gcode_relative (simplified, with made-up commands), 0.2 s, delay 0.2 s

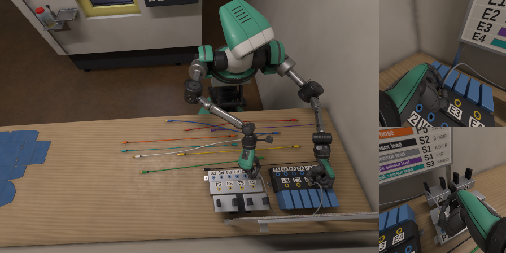R 761 -21 141, 45 50 -74, 74 -67 0, 0, tips 18 38 107, 20 52 108, 6 46 62, -10 43 56, -22 42 51. L 816 244 100, 50 -49 -71, -70 -71 -1, 13, tips 17 -27 107, 17 -67 108, 6 -43 74, -10 -40 65, -22 -39 59. Base. Camera 922 -302 1003, -45 -2 -89, 5 100 -5

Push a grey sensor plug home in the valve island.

T1 G91 G1 X5.7 Y-2.8 Z-0.9 A0.2 B-0.5 C-1.0 S0.0
T2 G91 G1 X-7.0 Y6.3 Z10.0 A0.0 B0.0 C0.0 S11.8
